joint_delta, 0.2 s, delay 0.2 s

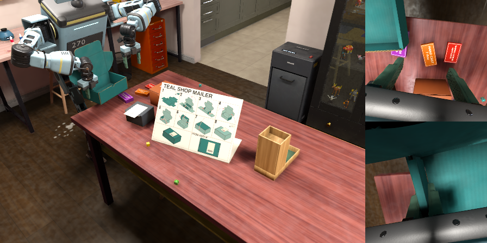R joints 119 44 -114 116 90 -74 -119, 406 -204 85, -14 -2 -99, -16 99 0, 9. L joints 131 25 -107 104 102 -77 -111, 469 86 204, -1 1 -100, 11 99 1, 79. Torso joints 417. Base. Camera 1923 -940 1006, -58 57 -58, 72 70 -3

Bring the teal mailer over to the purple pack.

R500500501500501500500491 L500501500501500500500500 B501451500
